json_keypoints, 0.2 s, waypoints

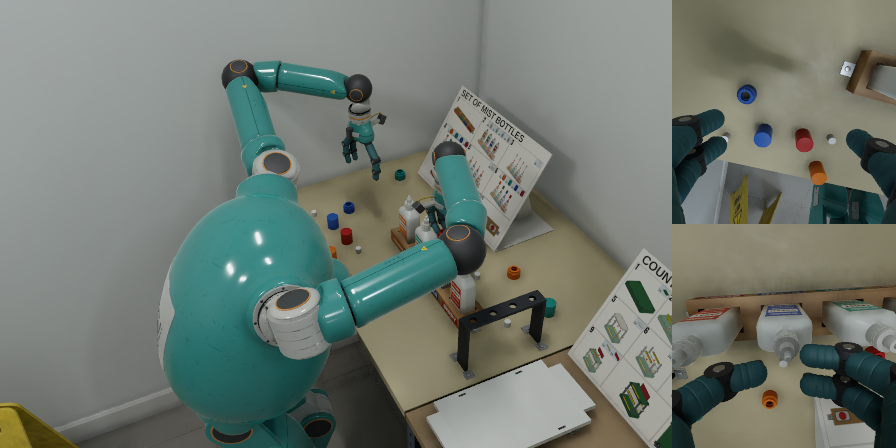R 445 137 959, 0 4 -100, -21 98 4, 22, tips 0 -20 130, 12 19 131, -12 18 130. L 311 468 970, 0 0 -100, 41 -91 0, 94, tips 0 58 145, 12 -53 146, -12 -53 146. Base. Camera 52 -1117 2078, 8 77 -63, 98 -17 -8
{"right": {"points": [445.3, 131.7, 1078.8, 449.4, 116.3, 958.1, 440.7, 157.2, 959.8], "thumb": [0.0, -20.3, 129.9], "index": [11.5, 18.8, 130.6], "middle": [-11.5, 18.4, 130.3]}, "left": {"points": [311.5, 467.9, 1090.2, 334.8, 415.8, 970.2, 287.8, 519.8, 970.2], "thumb": [0.0, 58.0, 145.3], "index": [11.5, -53.3, 146.5], "middle": [-11.5, -53.1, 146.2]}, "base": [0.0, 0.0, 0.000]}

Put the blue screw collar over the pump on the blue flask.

{"right": {"points": [454.6, 99.4, 1102.8, 458.6, 83.6, 982.0, 449.8, 125.0, 983.7], "thumb": [0.0, -20.7, 129.2], "index": [11.5, 19.1, 130.6], "middle": [-11.5, 18.9, 130.6]}, "left": {"points": [289.6, 496.3, 1052.8, 313.5, 453.4, 932.9, 265.7, 538.9, 932.8], "thumb": [0.0, 51.5, 145.4], "index": [11.5, -41.4, 146.6], "middle": [-11.5, -40.2, 146.3]}, "base": [-0.1, 0.0, 0.000]}
